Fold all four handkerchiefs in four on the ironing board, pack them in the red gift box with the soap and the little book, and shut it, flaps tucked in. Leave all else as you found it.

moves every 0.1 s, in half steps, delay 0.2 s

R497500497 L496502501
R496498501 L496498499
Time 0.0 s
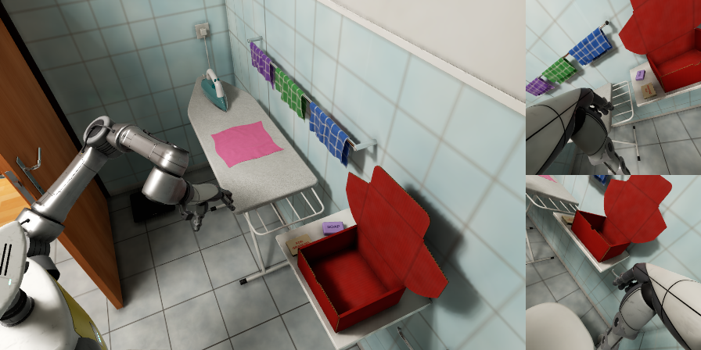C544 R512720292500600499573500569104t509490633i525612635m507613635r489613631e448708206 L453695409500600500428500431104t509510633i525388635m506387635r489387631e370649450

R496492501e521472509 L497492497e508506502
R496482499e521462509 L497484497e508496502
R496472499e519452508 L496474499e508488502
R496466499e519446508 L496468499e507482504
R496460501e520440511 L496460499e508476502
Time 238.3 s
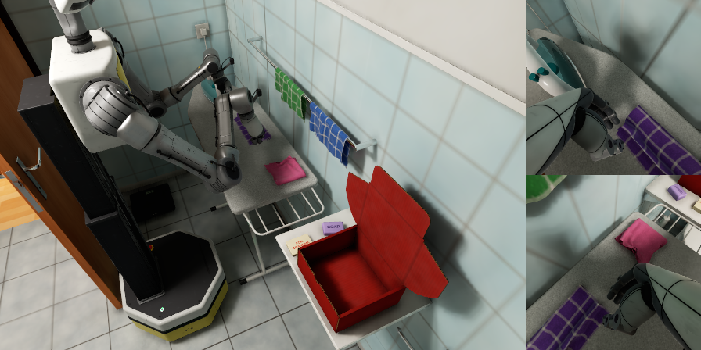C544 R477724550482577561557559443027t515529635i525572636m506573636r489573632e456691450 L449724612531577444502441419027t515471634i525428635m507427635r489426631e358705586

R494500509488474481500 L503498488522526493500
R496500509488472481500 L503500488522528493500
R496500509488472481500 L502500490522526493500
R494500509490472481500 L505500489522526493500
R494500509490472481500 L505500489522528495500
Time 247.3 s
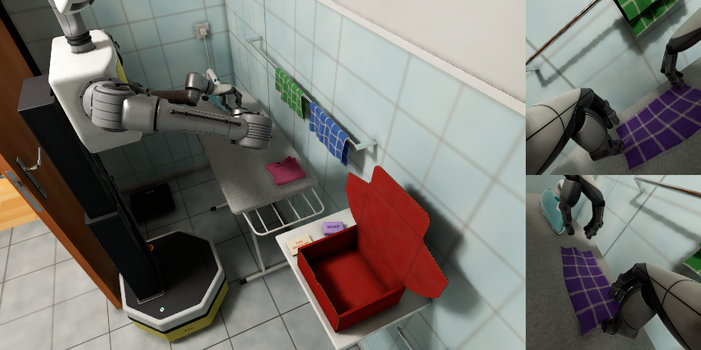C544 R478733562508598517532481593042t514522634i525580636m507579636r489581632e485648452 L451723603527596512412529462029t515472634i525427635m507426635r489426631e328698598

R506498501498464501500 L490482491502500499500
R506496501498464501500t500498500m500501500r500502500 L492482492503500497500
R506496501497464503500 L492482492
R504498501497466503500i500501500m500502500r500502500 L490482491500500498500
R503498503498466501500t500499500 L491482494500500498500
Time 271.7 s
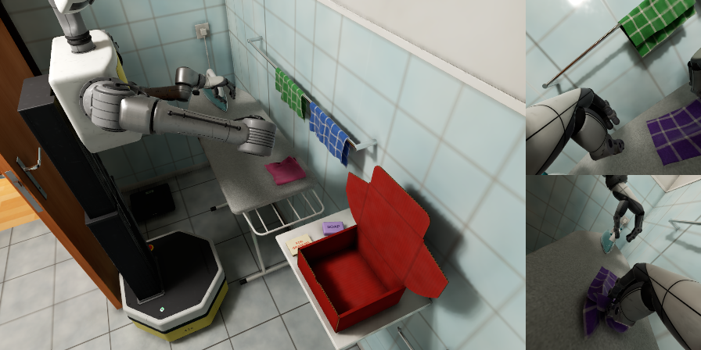C544 R469735548497597522485478596000t518547632i526561635m506561635r489556632e486649438 L446711600534593515415537464027t515471634i525428635m507428635r489427631e323696599

R486500437502508500500t501515494
R486500435502506500500t501515494
R486500435t501515494
R488502436500498500500t501515494
R492500437500494500500t501515494r500499500
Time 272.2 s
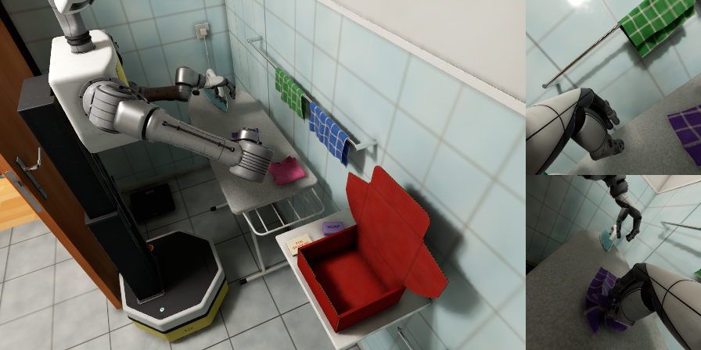C544 R466735531498597525491475596000t518547632i526561635m506560635r489556632e482653418 L446711600534593515415537464027t515471634i525428635m507428635r489427631e323696599

R492500437500494500500t501515493
R494500439500494502500t501515493
R495500443500494502500t501515493
R496498456t501515494
R497500470500498500500t501515494
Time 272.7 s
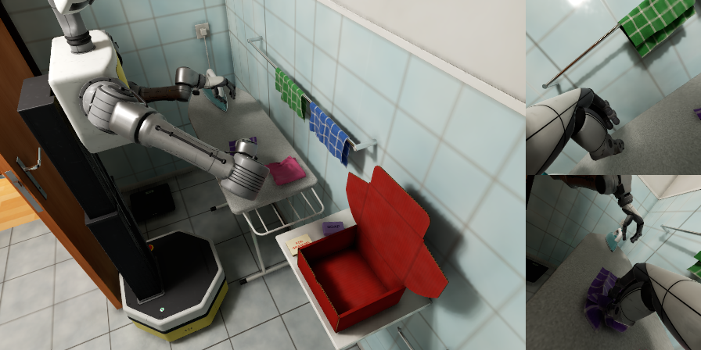C544 R465735515497597525486475596000t518547632i526561635m506560635r489555632e479651404 L446711600534593515415537464027t515471634i525428635m507428635r489427631e324696599

R497500485t501515494
Rt501515494
Rt501515494
Rt501515494
Rt501515493i497487495
Rt501515493
Rt501515493
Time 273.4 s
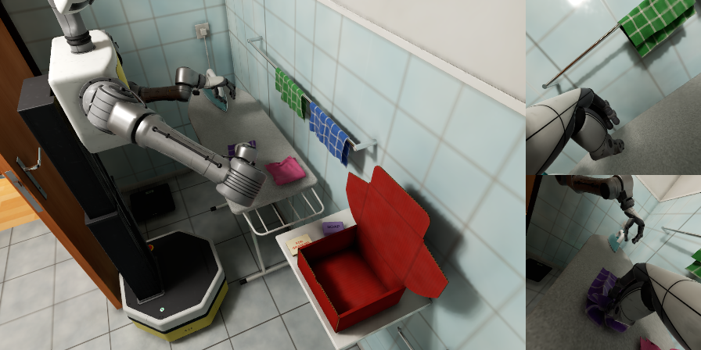C544 R464735511496597524485475596000t518547632i525561635m506560635r489555632e478650400 L446711600534593515415537464027t515471634i525428635m507428635r489427631e324696599

Rt501515494
Rt501515494
Rt501515494
Rt501515493
Rt501515493
R499498498500498500500t501515493
R502498490500496500500t501515494
R505500477500494500500t501515494
R511500460500488500500t501515494
R517500446500484500500t501515494
R519500443500482500500t501515493
R519500443498482500500t501515493
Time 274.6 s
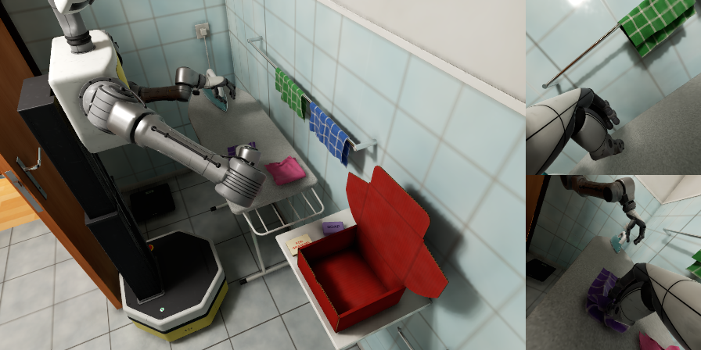C544 R467735504494597524477475594000t518547633i525561635m506560635r489555632e477647396 L446711600534593515415537464027t515471634i525428635m507428635r489427631e324696599

R521500443498482500500t501515494
R523500444500484500500t501515494
R525502444500490502500t501515494e491486477
R529502447498494501500t501515494e490490479
R531502448498494500500t501515494
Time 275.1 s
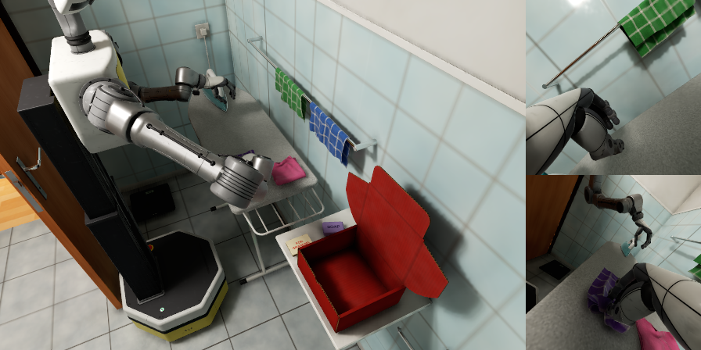C544 R473736489491597523464475590000t518547633i525561636m506560635r489555632e475641389 L446711600534593515415537464027t515471634i525428635m507428635r489427631e324696599

R534502450500494500500t501515493
R537502455500494500500t501515493
R534502461t501515494
R525502471498496500500t501515494
R514500483t501515494
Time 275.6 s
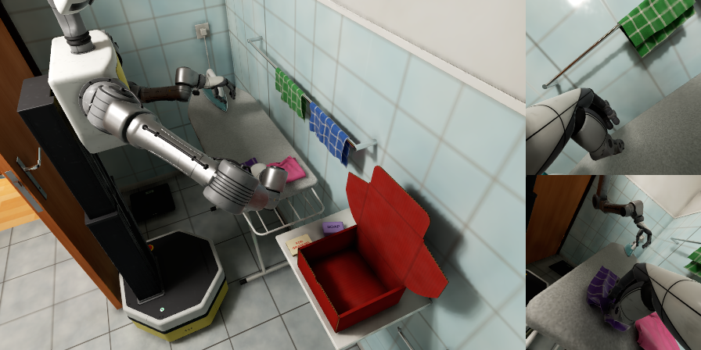C544 R482737477490597522460476588000t518547632i525561636m506560635r489555632e473639385 L446711600534593515415537464027t515471634i525428635m507428635r489427631e324696599

Rt501515493
Rt501515493
Rt501515494
Rt501515494
Rt501515494
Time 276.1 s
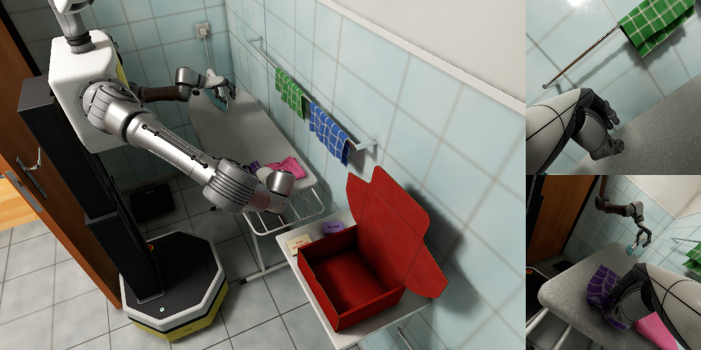C544 R485737474490597521459476588000t518547633i525561636m506560635r489555632e473638385 L446711600534593515415537464027t515471634i525428635m507428635r489427631e324696599

Rt501515493
R498498500t501515493
R500494500502500500500t501515494
R501488502t501515494
R501484504502500500500t501515494
R501480504502500500500t501515493
R501480504502500500500t501515493
R503480505502500500500t501515494
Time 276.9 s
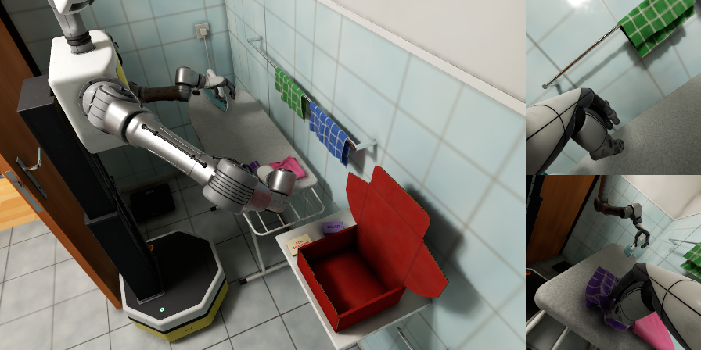C544 R485733475489597523459475587000t518547632i525561636m506560635r489555632e473637385 L446711600534593515415537464027t515471634i525428635m507428635r489427631e324696599

R503480505504500501500t501515494
R501480504t501515494
R499484504t501515493
R500488502t501515493i497486495
R500494502502500500500t501515494
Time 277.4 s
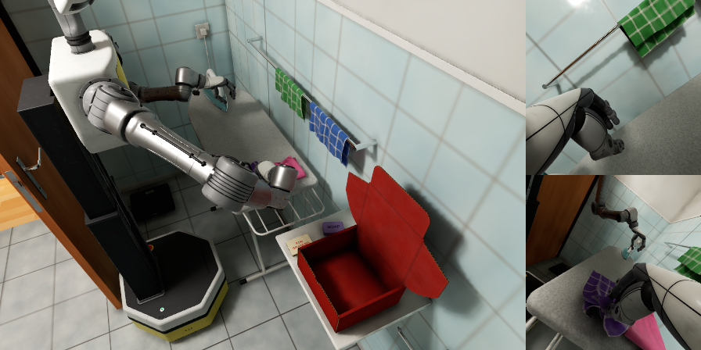C544 R486729476489596525459473587000t518547632i525561636m506560635r489555632e474635384 L446711600534593515415537464027t515471634i525428635m507428635r489427631e324696599

Rt501515494
Rt501515494m500495498
Rt501516493
Rt501516493
Rt501516493
Rt501516493
Rt501516493
Rt501516493
R499500498t501516493
R499502496498500500500t501516493
R501506494t501516493
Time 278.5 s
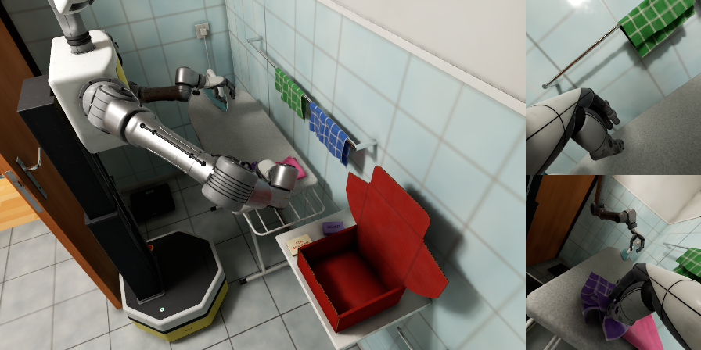C544 R486729476488596526459472587000t518547633i525561636m506559635r489555632e473635384 L446711600534593515415537464027t515471634i525428635m507428635r489427631e324696599

R501510494496500499500t501516493
R502514492496500499500t501516493
R505516489495502497500t501516493
R505518487495502497500t501516493
R503516488495500497500t501516493
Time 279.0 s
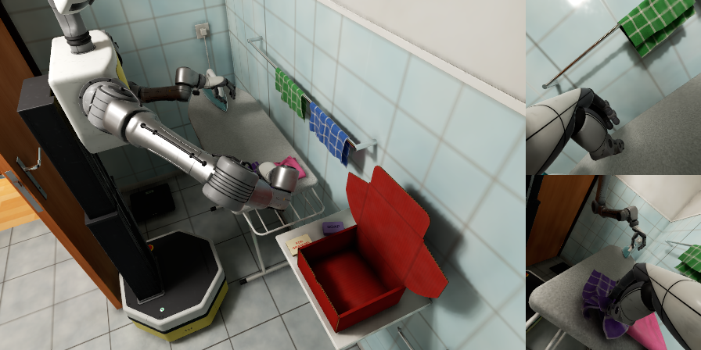C544 R487732475489597523459474588000t518547633i525561636m506559635r489555632e474636385 L446711600534593515415537464027t515471634i525428635m507428635r489427631e324696599

R500510492494500499500t501516493
R501504494494500499500t501515494i498487495
R501500494t500508497i499491497m500498499r500502500
Rt499497500i500498499m500501500r500506500
R499498496t498490501i500503499m501505500r500509500
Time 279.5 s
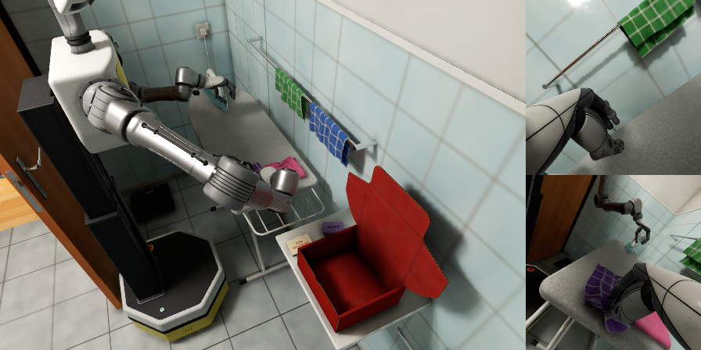C544 R489735472491598518459479589000t518547633i525561636m506559635r489555632e474635386 L446711600534593515415537464027t515471634i525428635m507428635r489427631e324696599

Rt498492502i500502500m501503501r500506500
R499496496t498491501i500506500m500505500r500506500
Rt499496500i500503500m500503500r500503500
R499496498t499495500i500505500m500505500r500506500
R497496497t500499500i500502500m500502500r500502500
